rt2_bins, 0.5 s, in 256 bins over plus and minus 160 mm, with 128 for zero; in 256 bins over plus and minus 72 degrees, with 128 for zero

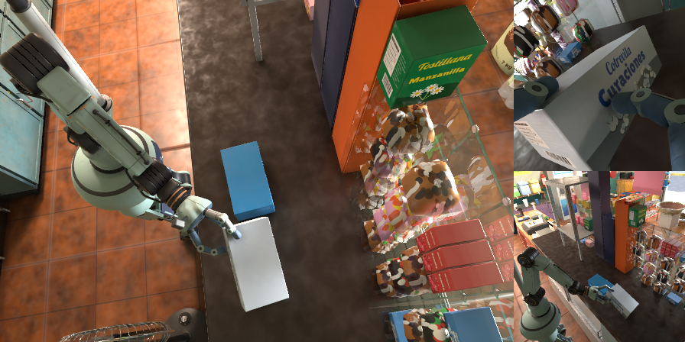R 384 -436 1231, 63 -73 -27, -53 -16 -83, 62, tips 0 -49 146, 18 11 142, -39 26 147. Camera 516 -620 2121, -3 37 -93, 98 -15 -10

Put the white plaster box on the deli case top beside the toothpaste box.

0 128 128 95 128 128 128 171 128 128 128 128 128 128 128 128 128
